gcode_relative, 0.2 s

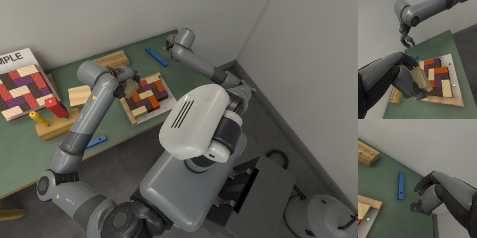R 460 -480 151, 3 -2 -100, 79 -61 3, 33, tips 17 22 123, 26 72 124, 6 71 125, -13 40 67. L 442 -148 226, 1 -4 -100, -6 100 -4, 68, tips 17 -5 124, 27 -89 125, 6 -89 124, -14 -43 56. Base. Camera 73 124 905, 16 -38 -91, -81 -58 10

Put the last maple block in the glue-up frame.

T2 G91 G1 X-25.4 Y-30.8 Z-27.0 A-0.1 B0.0 C-8.6 S52.7
